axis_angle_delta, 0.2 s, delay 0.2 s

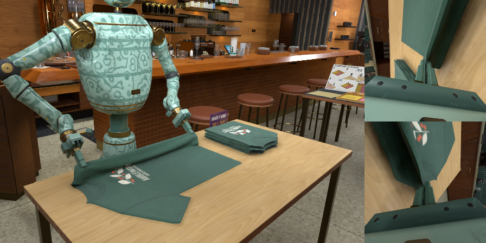R 268 -400 73, 76 -9 -64, 64 -7 77, 4. L 342 208 74, 76 -9 -65, -64 7 -76, 3. Base. Camera 1234 -978 597, -60 74 -30, 77 63 3

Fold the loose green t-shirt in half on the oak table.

right position: -2.8 0.4 -1.3; rotation: -0.50 -0.79 -0.35 0.1; gripper: 0.0
left position: -3.0 0.4 -1.4; rotation: 0.26 -0.75 0.61 0.1; gripper: 0.0
